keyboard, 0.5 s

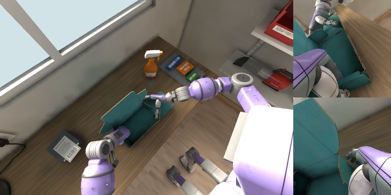R 11 724 237, -58 46 -67, -66 21 72, 96, tips 15 -29 113, 21 123 114, 4 123 115, -12 124 110. L -109 747 85, -5 100 -2, -63 -5 -77, 3, tips 14 -31 124, 17 -53 123, 7 -45 58, -10 -43 55. Base. Camera 1577, 1 92 40, 100 -1 0

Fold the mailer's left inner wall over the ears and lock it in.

R> d2 r2 s4 k1 e2 l1 ring 0 -1 1 L> d2 w2 k3 j4 x3
